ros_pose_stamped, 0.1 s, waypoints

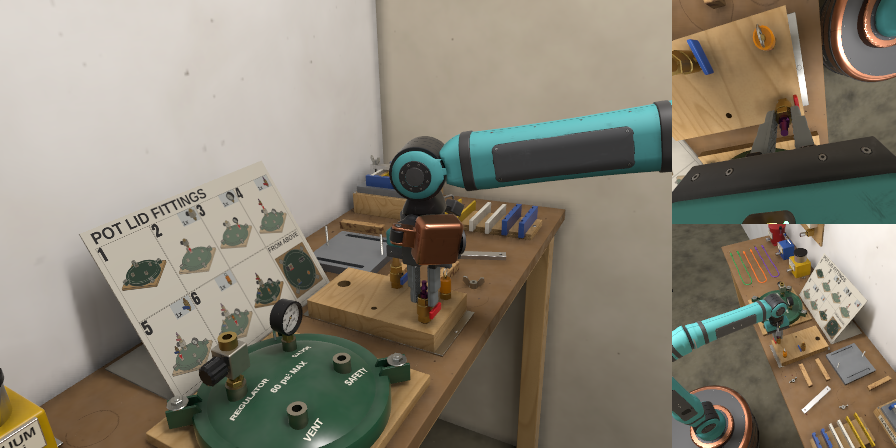R 479 304 970, 0 0 -100, -92 -39 0, 21. Camera -115 829 1429, 79 -48 -37, -55 -83 -8
pose: {position: {x: 0.4791, y: 0.3037, z: 0.9700}, orientation: {x: 0.834, y: -0.552, z: 0.001, w: 0.001}}
gripper: {position: 0.0209}

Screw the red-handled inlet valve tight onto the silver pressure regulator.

pose: {position: {x: 0.4793, y: 0.3100, z: 0.9991}, orientation: {x: 0.834, y: -0.552, z: 0.002, w: 0.000}}
gripper: {position: 0.0003}
